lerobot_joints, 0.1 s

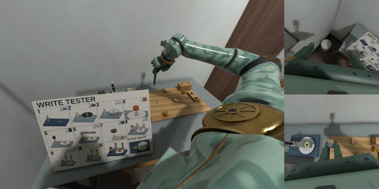R joints 54 93 -37 120 -133 85 22, 458 -481 231, 57 -16 -80, -28 -96 -1, 14. L joints 67 119 -17 130 -87 87 0, 320 391 409, 68 -9 -73, -8 -100 5, 110. Torso joints 355. Base. Head -43 41. Camera 122 -58 500, 56 -52 -65, -68 -73 0
{"right_j1.pos": 54.4, "right_j2.pos": 93.5, "right_j3.pos": -37.4, "right_j4.pos": 119.6, "right_j5.pos": -132.9, "right_j6.pos": 85.3, "right_j7.pos": 21.7, "right_grip.pos": 12, "left_j1.pos": 66.8, "left_j2.pos": 119.1, "left_j3.pos": -16.6, "left_j4.pos": 130.1, "left_j5.pos": -86.7, "left_j6.pos": 86.7, "left_j7.pos": 0.3, "left_grip.pos": 100, "t1.pos": 354.7, "forward.pos": 0.0, "left.pos": 0.0, "turn_left.pos": 0.0, "pan.pos": -42.7, "tilt.pos": 40.6}

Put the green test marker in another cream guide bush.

{"right_j1.pos": 57.9, "right_j2.pos": 82.9, "right_j3.pos": -35.1, "right_j4.pos": 121.2, "right_j5.pos": -139.0, "right_j6.pos": 95.8, "right_j7.pos": 14.7, "right_grip.pos": 9, "left_j1.pos": 66.8, "left_j2.pos": 119.1, "left_j3.pos": -16.7, "left_j4.pos": 130.0, "left_j5.pos": -86.7, "left_j6.pos": 86.7, "left_j7.pos": 0.3, "left_grip.pos": 100, "t1.pos": 354.9, "forward.pos": 0.0, "left.pos": 0.1, "turn_left.pos": 0.0, "pan.pos": -42.7, "tilt.pos": 40.6}
